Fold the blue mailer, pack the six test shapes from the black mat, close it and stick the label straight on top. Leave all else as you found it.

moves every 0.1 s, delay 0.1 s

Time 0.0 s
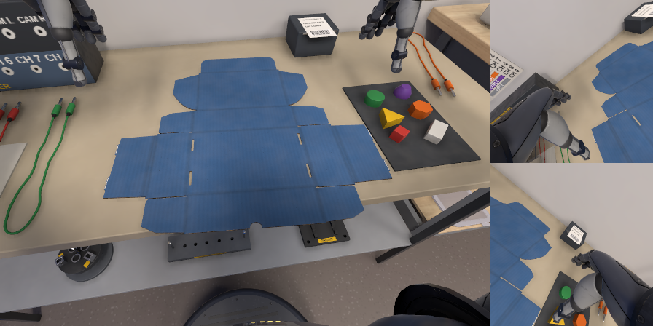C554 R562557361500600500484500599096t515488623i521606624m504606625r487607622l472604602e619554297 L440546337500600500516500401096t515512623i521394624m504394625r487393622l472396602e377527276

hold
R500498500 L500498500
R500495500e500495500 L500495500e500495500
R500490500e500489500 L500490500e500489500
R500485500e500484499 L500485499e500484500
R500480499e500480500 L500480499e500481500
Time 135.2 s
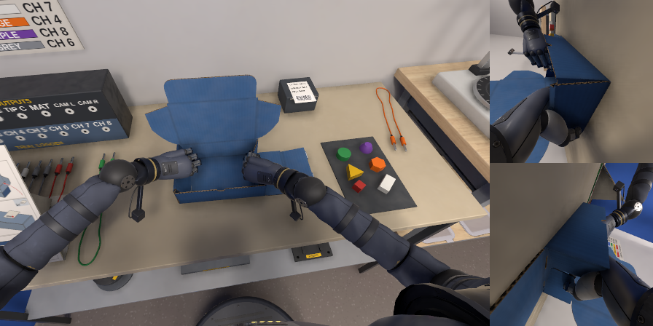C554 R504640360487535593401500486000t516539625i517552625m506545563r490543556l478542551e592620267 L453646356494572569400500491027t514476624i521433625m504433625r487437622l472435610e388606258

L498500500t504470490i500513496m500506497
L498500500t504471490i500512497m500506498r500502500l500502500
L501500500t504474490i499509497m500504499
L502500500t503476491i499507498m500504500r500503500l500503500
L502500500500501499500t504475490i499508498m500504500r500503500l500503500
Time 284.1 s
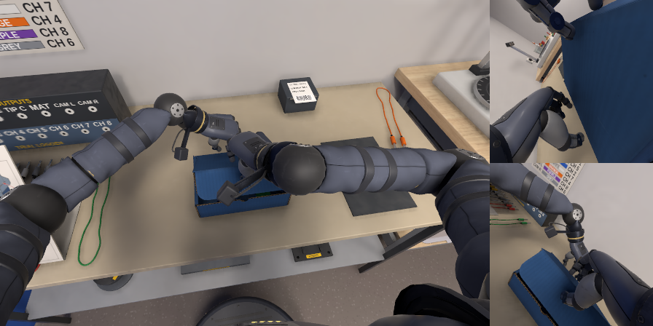C554 R494609329483596524453471583022t515521624i515573626m507543574r490540566l479539560e594590307 L488635365511596526401512497036t515488624i515418625m506456574r490460566l479461559e410592294

R501505499512498507500
R501504500511497506500
R501505501511497506500
R501506502511497506500e513504484 L500501500
R501508501510497505500e513503485 Li501499500
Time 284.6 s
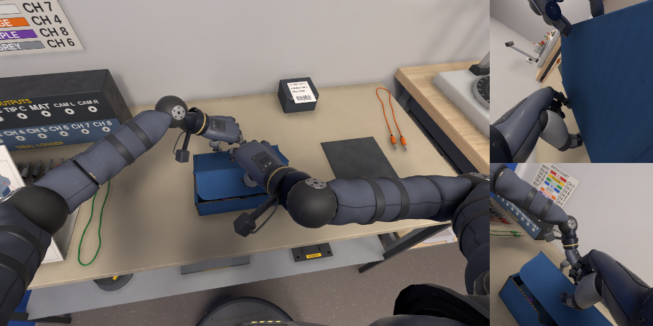C554 R495611329470586542454448572024t515519625i515573626m507543574r490540566l479539560e601593299 L488636365511596526401512497036t515488624i515418625m506456574r490460566l479461559e410592294

R501508501510497505500t500502499e512504484
R501508501510496506500
R501508501510496506500t499502499
R501507501509495506500t499502500
R501507502508495505500
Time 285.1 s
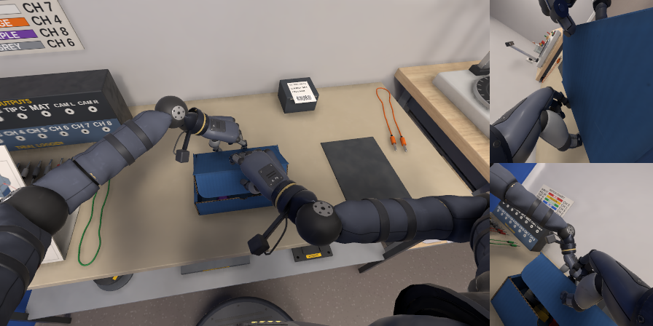C554 R495613329459574554456432559023t515520624i515573626m507543574r490540566l479539560e608595290 L488636365511596526401512496036t515488624i514418625m506456574r490460566l479461559e410592294

R501507503508495505500
R500507504503498502500
R498507507496503497500
R497507509492505494500t498499501 Li502500501
R497507508491505494500t497499501
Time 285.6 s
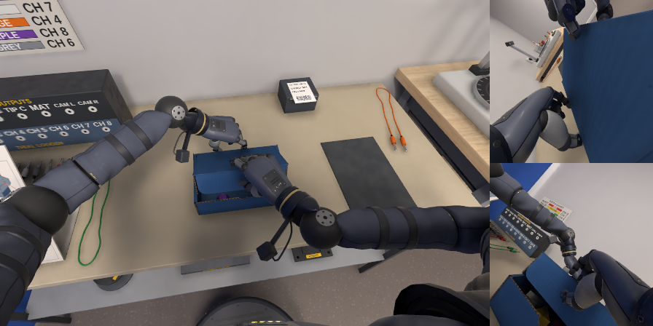C554 R494616330456572554455430556021t516522624i515573626m507543574r490540566l479539560e607596290 L488636365511596526401512496036t515488624i514418625m506456574r490460566l479461559e410592294

R498507507491505494500
R499508506491505494500
R500507504493503495500t497502500e492498511 Li502501500
Rt497502499e497497507
Rt496502499
